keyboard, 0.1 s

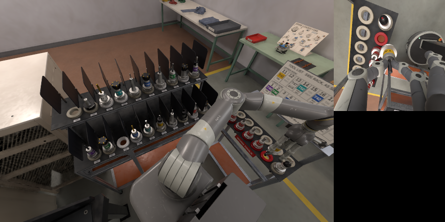R 677 737 333, 1 100 1, -75 1 -66, 3, tips 0 -14 175, 30 96 176, 0 12 178, -30 94 177. Base. Head -40 52. Camera 1844, 0 79 62, 100 0 0

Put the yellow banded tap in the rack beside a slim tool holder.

> a22 r13 w2 q2 x3
